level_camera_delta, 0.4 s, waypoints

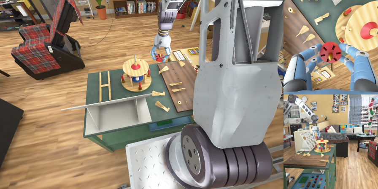R 117 458 606, 0 100 1, -93 0 36, 42, tips 19 -29 146, 18 28 146, -18 28 146, -18 -29 146. Base. Camera 703, 0 82 57, 100 0 0

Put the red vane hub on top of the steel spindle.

R373445543500443500486t500512496i500481495m500482495r500519494 B500500500
